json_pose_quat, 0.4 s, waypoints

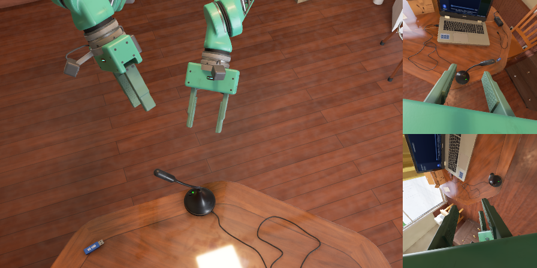R 643 -338 409, 53 25 -81, -77 -28 -58, 50. L 643 -213 277, 62 -40 -68, -54 -84 0, 55. Camera 1163 -400 1039, -54 19 -82, 33 94 0
{"right": {"position": [0.643, -0.338, 0.409], "rotation": [0.265, -0.784, 0.540, -0.153], "gripper": 0.050}, "left": {"position": [0.643, -0.213, 0.277], "rotation": [0.113, 0.879, -0.255, 0.386], "gripper": 0.055}}

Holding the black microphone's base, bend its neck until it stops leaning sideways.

{"right": {"position": [0.642, -0.338, 0.305]}, "left": {"position": [0.643, -0.214, 0.173], "rotation": [0.113, 0.879, -0.256, 0.386]}}
